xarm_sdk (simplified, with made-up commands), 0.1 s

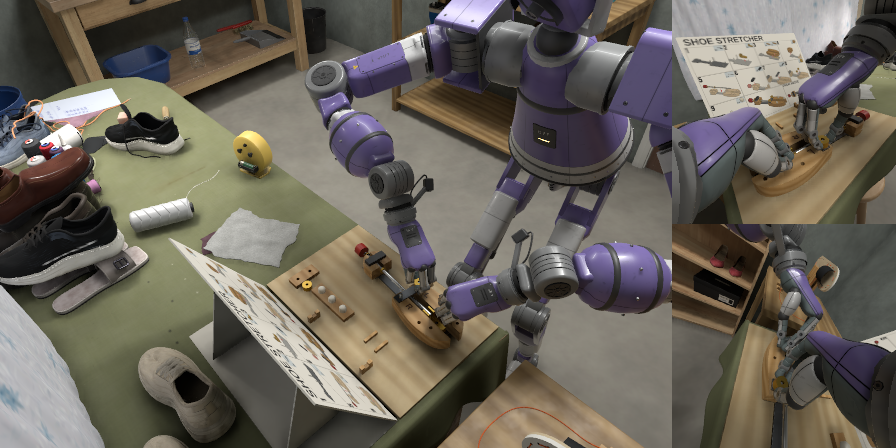R 440 -45 800, 1 3 -100, 49 87 3, 12, tips 14 33 124, 24 60 125, 6 60 124, -10 42 56. L 458 34 802, -11 -48 -87, -88 45 -14, 0, tips 15 -42 124, 22 -51 126, 4 -49 125, -11 -47 119. Base. Camera 1008 325 1595, -50 -53 -68, -67 74 -8
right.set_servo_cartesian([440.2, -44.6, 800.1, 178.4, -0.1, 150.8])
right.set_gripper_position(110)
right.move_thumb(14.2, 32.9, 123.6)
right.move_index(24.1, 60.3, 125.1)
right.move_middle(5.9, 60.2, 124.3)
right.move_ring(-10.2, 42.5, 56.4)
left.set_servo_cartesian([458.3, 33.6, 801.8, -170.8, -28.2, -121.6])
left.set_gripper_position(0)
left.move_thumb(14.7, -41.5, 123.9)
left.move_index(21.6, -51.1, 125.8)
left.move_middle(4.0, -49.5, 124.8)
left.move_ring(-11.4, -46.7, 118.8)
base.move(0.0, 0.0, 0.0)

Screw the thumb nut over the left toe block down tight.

right.set_servo_cartesian([440.7, -43.1, 799.5, 177.9, 0.1, 127.9])
right.set_gripper_position(0)
right.move_thumb(17.1, 48.8, 118.5)
right.move_index(22.1, 51.9, 121.9)
right.move_middle(5.4, 53.2, 121.2)
right.move_ring(-10.1, 42.4, 56.4)
left.set_servo_cartesian([456.1, 34.9, 793.9, -171.7, -28.7, -121.1])
left.move_thumb(14.7, -44.6, 123.0)
left.move_index(20.7, -47.4, 124.5)
left.move_middle(3.9, -49.8, 124.4)
left.move_ring(-12.2, -51.6, 121.7)
base.move(-0.1, 0.0, 0.0)
